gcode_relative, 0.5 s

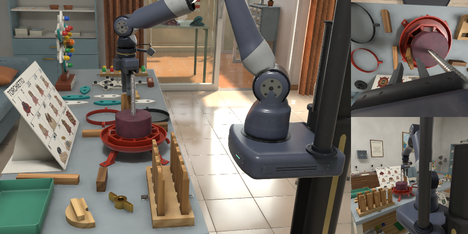R 517 -170 205, 0 0 -100, -33 94 -1, 36. Base. Camera 516 1128 587, -12 -93 -35, -99 12 2

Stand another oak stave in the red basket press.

G91 G1 X-75.2 Y40.2 Z21.5 A-0.1 B-0.2 C15.8 S36.2
